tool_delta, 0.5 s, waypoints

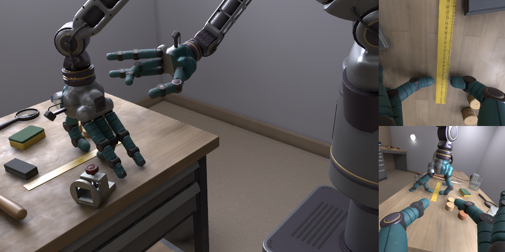R -176 497 1227, -62 17 -76, -78 -21 59, 75, tips 0 -53 232, 37 164 207, 0 50 235, -37 164 207. L -314 621 1013, 0 100 -1, -78 0 63, 44, tips 0 37 207, 37 -164 207, 0 -35 210, -37 -162 209. Camera 1423, -2 47 88, 100 5 0

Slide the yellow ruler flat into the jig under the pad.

R499501499500500500499t500501500i500499500m500500500r500500500 L500500500500500501482t500489500i500500500m500511500r500496496
